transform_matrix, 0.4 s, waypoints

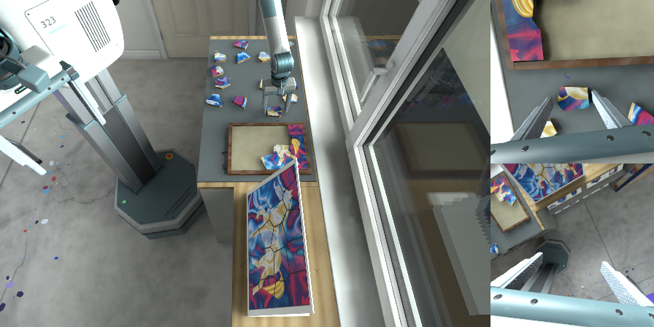R 458 -251 561, 0 0 -100, 0 -100 0, 128. L 529 455 29, 0 0 -100, -75 -66 0, 86. Base. Camera 905 -302 1004, -29 40 -87, 81 58 0
right matrix: 1.000 0.000 -0.002 0.458 0.000 -1.000 0.000 -0.251 -0.002 0.000 -1.000 0.561; gripper: 0.128
left matrix: 0.664 -0.747 -0.002 0.529 -0.747 -0.664 -0.003 0.455 0.001 0.003 -1.000 0.029; gripper: 0.086
base: 0.000 0.000 0.000

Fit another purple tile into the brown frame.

left matrix: 0.664 -0.747 -0.004 0.529 -0.747 -0.664 -0.003 0.456 0.000 0.005 -1.000 0.028; gripper: 0.057
